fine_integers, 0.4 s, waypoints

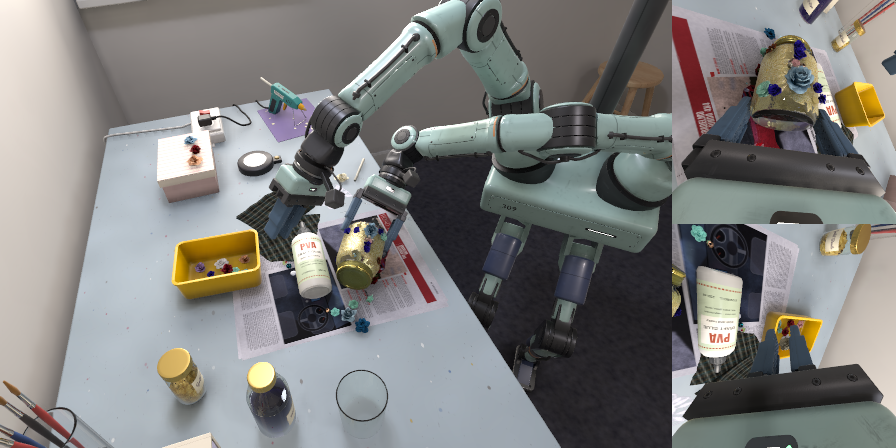R 479 -474 153, 47 -34 -82, 78 -28 56, 19. L 333 -365 49, 84 -7 -54, 21 -87 45, 87. Camera 890 -106 679, -62 -37 -69, -47 88 -5
47887,-47431,15261,21191,14203,2847,1910,33259,-36531,4901,24465,5902,13119,8735

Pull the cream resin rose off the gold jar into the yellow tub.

50244,-56996,11900,21112,14171,2825,1434,33282,-36543,4889,24462,5892,13137,7727
